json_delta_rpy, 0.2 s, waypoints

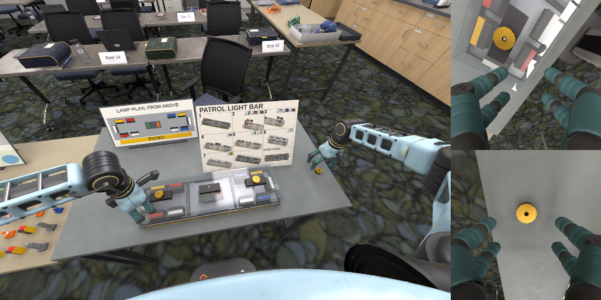R 472 -499 896, 0 0 -100, -1 100 0, 71, tips 19 -44 131, 19 44 131, -19 43 131, -19 -43 131. L 343 219 1000, 0 0 -100, -85 -53 0, 43, tips 19 30 131, 19 -30 131, -19 -30 131, -19 29 131. Base. Camera 127 -12 1531, 60 -9 -79, -15 -99 0

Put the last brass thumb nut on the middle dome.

{"right": {"position": {"x": -0.7, "y": 0.6, "z": -5.9}, "grip": 0.44, "thumb": {"thumb_x": 0.0, "thumb_y": 11.0, "thumb_z": 0.0}, "index": {"index_x": 0.0, "index_y": -11.9, "index_z": 0.0}, "middle": {"middle_x": 0.0, "middle_y": -11.9, "middle_z": 0.0}, "ring": {"ring_x": 0.0, "ring_y": 12.0, "ring_z": 0.0}}, "left": {"thumb": {"thumb_x": -0.3, "thumb_y": 0.4, "thumb_z": 0.0}, "index": {"index_x": 0.0, "index_y": -0.8, "index_z": -0.5}, "middle": {"middle_x": 0.0, "middle_y": 0.0, "middle_z": -0.2}, "ring": {"ring_x": 0.0, "ring_y": 0.0, "ring_z": -0.2}}, "base": {"forward": 0.0, "left": -0.1, "turn_left": 0.0}}
